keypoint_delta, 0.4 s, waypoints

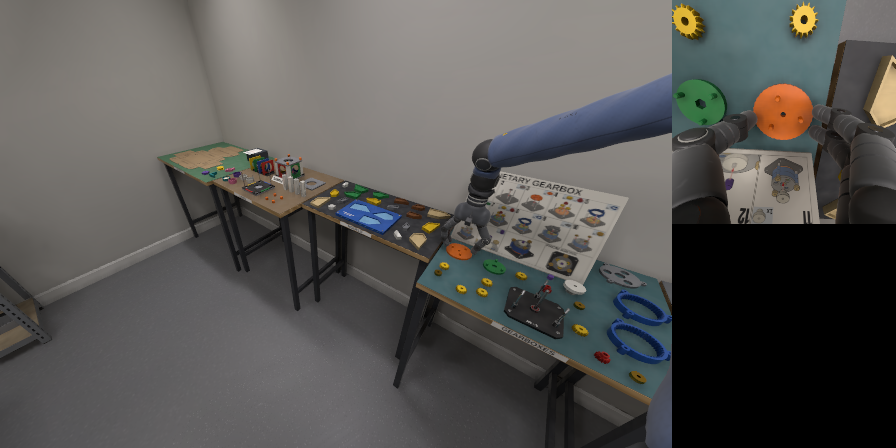R 472 574 710, 0 100 -1, -78 1 63, 71, tips 0 -48 177, 15 46 178, -15 46 178. Base. Camera 614, 0 56 83, 100 0 0

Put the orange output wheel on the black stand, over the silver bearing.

R500512500504500497496500503t500500500i500500500m500500500 B500501500
